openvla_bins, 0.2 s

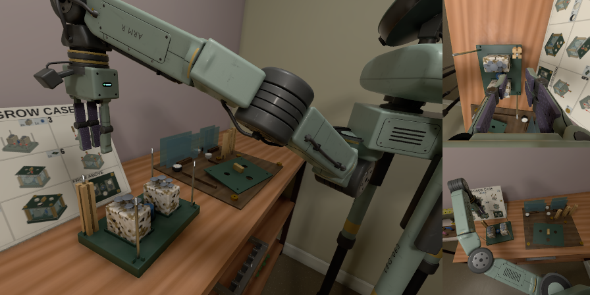R -257 -11 431, -10 94 34, -90 -23 37, 33. Base. Camera 395, 11 -93 -34

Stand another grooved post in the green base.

146 114 158 127 135 131 70 128 128 128
